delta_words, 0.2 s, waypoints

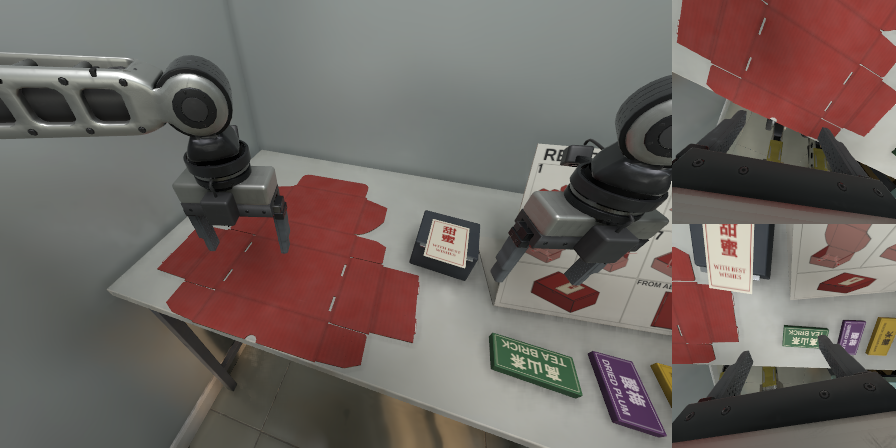R 276 294 213, 0 100 0, 100 0 -5, 92. L -133 293 269, 0 100 0, 100 0 -5, 100. Base. Head 3 43. Camera 466, 0 69 73, 100 0 0

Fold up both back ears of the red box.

R left 44 down 10 away 27 cw 2 open 4 L left 15 down 19 away 35 cw 2 tipright 1 B500500500
